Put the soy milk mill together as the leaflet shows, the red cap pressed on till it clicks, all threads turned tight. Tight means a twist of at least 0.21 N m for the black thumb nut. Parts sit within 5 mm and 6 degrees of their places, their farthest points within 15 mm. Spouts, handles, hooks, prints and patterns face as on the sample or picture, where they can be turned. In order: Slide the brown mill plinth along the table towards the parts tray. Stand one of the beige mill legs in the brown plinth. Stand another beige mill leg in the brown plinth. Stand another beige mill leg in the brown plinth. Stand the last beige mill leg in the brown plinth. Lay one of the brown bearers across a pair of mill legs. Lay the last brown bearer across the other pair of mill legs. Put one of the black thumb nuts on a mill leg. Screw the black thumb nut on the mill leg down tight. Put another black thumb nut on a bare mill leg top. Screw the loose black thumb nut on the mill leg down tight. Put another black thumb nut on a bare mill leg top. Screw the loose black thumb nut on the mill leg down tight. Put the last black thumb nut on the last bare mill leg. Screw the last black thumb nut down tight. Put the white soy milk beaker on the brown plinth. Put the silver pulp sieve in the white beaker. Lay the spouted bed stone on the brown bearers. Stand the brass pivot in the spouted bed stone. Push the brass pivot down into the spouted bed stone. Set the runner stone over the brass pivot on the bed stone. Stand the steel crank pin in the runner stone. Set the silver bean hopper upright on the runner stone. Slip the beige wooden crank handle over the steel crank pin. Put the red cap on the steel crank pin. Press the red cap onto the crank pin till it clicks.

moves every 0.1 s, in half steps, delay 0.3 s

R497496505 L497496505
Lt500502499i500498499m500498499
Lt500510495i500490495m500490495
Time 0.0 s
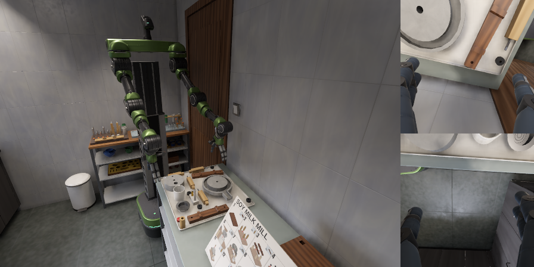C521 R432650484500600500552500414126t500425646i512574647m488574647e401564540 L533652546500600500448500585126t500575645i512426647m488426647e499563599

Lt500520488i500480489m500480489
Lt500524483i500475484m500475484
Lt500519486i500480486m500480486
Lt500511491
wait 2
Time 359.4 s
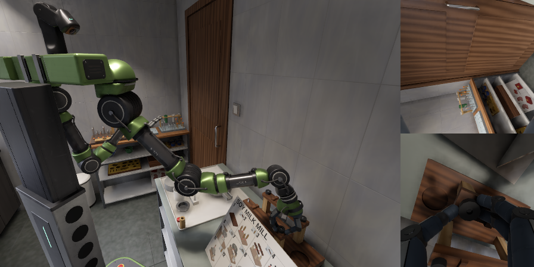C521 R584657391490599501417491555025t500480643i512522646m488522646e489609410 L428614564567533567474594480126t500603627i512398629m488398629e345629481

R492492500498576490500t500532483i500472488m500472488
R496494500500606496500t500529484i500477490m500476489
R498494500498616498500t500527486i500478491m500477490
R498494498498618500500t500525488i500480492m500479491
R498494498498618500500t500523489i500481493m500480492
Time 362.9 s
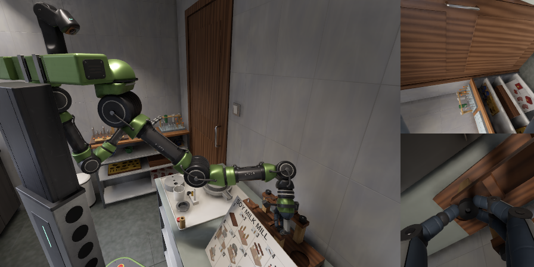C521 R583656391500600501530499595018t500481643i512516645m488518646e501598413 L428614564567533567474594480126t500603627i512398629m488398629e345629481

R496496498500478500500t500498500i500502500m500502500
R498498498502422500500t500498500i500502500m500502500
R498498500500386500500
R498496498500374500500
R498496498498372498500
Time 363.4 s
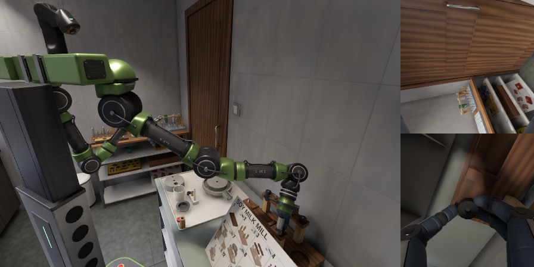C521 R583656391500600500549500587024t500478643i512518646m488520646e505593412 L428614564567533567474594480126t500603627i512398629m488398629e345629481

R498496498500370498500
R496498498500370498500
R496498498500370498500t500498502i500504501m500502500
R498498500500370498500
R498498500498378498500t500496502i500500501m500498500
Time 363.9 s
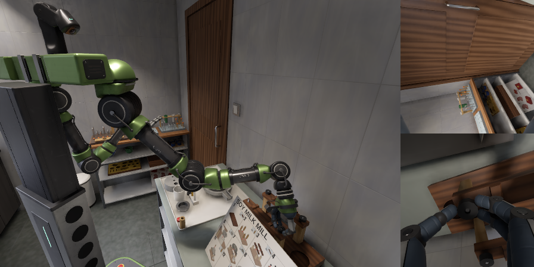C521 R583656391499600501458499591025t500477643i512519646m488521646e490609412 L428614564567533567474594480126t500603627i512398629m488398629e345629481

R500496498498410498500t500511497i500489497m500490497
R498496498500456498500t500503500i500497500m500498500
R496498498500522500500i500498499m500499500
R496498498500578500500t500514495i500490496m500491497
R496500498500614500500t500526487i500480491m500480492
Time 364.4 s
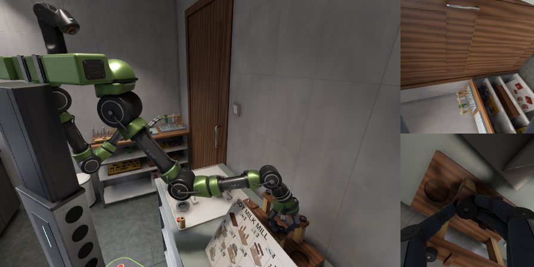C521 R583656391500600500407500536022t500478645i512517646m488518645e482614409 L428614564567533567474594480126t500603627i512398629m488398629e345629481

R496498498500628500500t500527486i500480491m500479491
R498498498498630500500t500523489i500482493m500479492
R498496498498630500500t500521491i500483494
R498496498498630500500m500479492
R496498498498630500500t500520492m500480492
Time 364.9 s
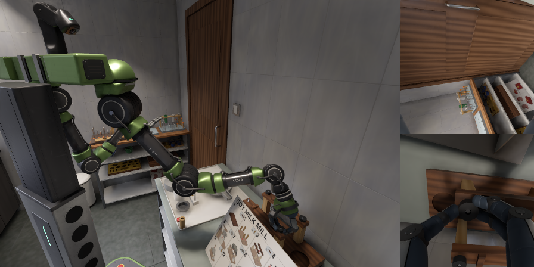C521 R583656391499600501455499589018t500481643i512515645m488518645e489610412 L428614564567533567474594480126t500603627i512398629m488398629e345629481

R496498498498630500500t500519492i500484494m500481493
R494498498498624502500t500514495i500488496m500486495
R494496496498592502500t500505498i500496499m500495499
R494494496500546502500t500499500i500501500m500501500
R494496498500478502500t500498500i500502500m500502500
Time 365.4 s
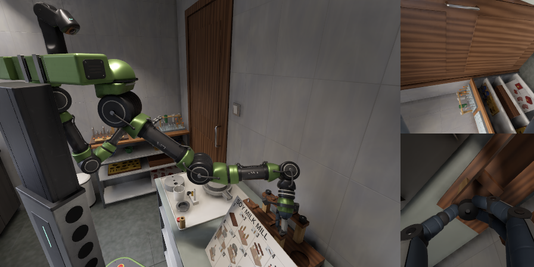C521 R583656391501600500547499589019t500481644i512515645m488518645e504594412 L428614564567533567474594480126t500603627i512398629m488398629e345629481

R496496498502420500500t500498500i500503500m500503500
R496498500500384500500
R498496498500372500500
R498496498498370500500t500500499
R498498498498368500500
